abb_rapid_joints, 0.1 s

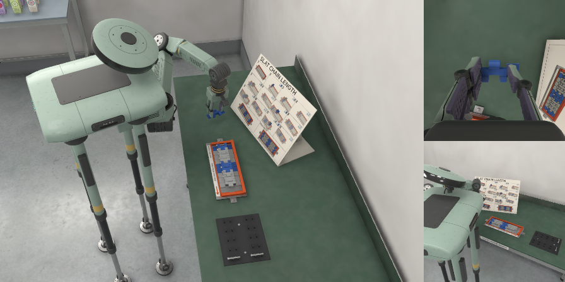R joints -68 113 58 136 54 102 14, 490 -11 951, 0 16 -99, 100 2 0, 42. Torso joints 573. Base. Camera -173 -1364 2349, 29 62 -73, 90 -43 -1
MoveAbsJ [-68.4,113.3,58.0,135.9,53.5,102.0,13.8], vmax, fine, tool0;
g_MoveTo 42.0;
Set_torso [573.5];
Set_base [0.0,0.0,0.0];

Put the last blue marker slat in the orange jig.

MoveAbsJ [-59.2,112.7,55.7,138.2,53.9,102.1,23.6], vmax, fine, tool0;
g_MoveTo 33.6;
